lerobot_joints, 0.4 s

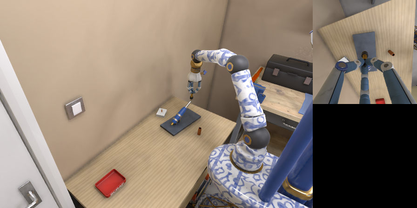R joints 33 35 2 76 -1 69 -160, 515 -284 231, 0 0 -100, -63 78 0, 3, tips 0 -10 146, 8 5 146, -8 4 146. Torso joints 545. Base. Camera 67 807 977, 45 -66 -60, -82 -57 1
{"j1.pos": 33.3, "j2.pos": 34.6, "j3.pos": 1.9, "j4.pos": 76.1, "j5.pos": -1.0, "j6.pos": 69.4, "j7.pos": -160.4, "grip.pos": 2, "thumb_x.pos": 0.0, "thumb_y.pos": -9.8, "thumb_z.pos": 146.0, "index_x.pos": 8.2, "index_y.pos": 4.6, "index_z.pos": 146.1, "middle_x.pos": -8.3, "middle_y.pos": 4.4, "middle_z.pos": 146.3, "t1.pos": 545.3, "forward.pos": 0.0, "left.pos": 0.0, "turn_left.pos": 0.0}

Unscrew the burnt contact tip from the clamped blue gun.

{"j1.pos": 33.1, "j2.pos": 34.6, "j3.pos": 1.8, "j4.pos": 76.2, "j5.pos": -0.9, "j6.pos": 69.3, "j7.pos": -159.8, "grip.pos": 0, "thumb_x.pos": 0.0, "thumb_y.pos": -9.6, "thumb_z.pos": 145.5, "index_x.pos": 7.3, "index_y.pos": 4.0, "index_z.pos": 145.6, "middle_x.pos": -7.1, "middle_y.pos": 4.1, "middle_z.pos": 145.6, "t1.pos": 545.2, "forward.pos": -0.1, "left.pos": 0.0, "turn_left.pos": 0.0}
